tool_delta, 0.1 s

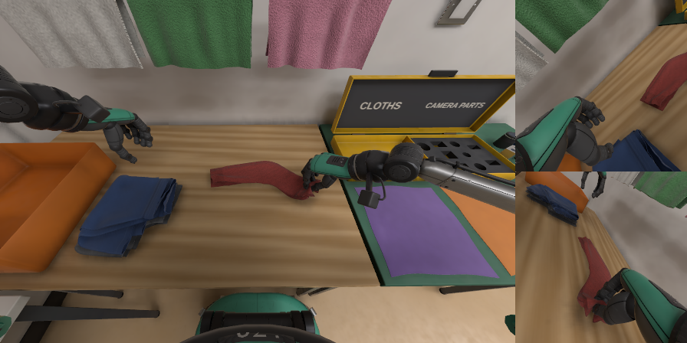R 150 405 285, -14 99 10, -78 -17 60, 0, tips 15 37 125, 21 52 126, 4 52 126, -13 47 122, -27 49 109. L -293 292 313, 0 100 1, -17 1 -99, 42, tips 15 -18 124, 21 -75 125, 4 -75 125, -12 -76 122, -28 -78 109. Base. Head 0 41. Camera 464, 0 77 64, 100 0 0

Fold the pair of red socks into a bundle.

R501507480501501496500t502524490i499486494m500493497r500500500 L500500500500500500501t500501500i500499501m500500500r500500501l500500500 B500500500
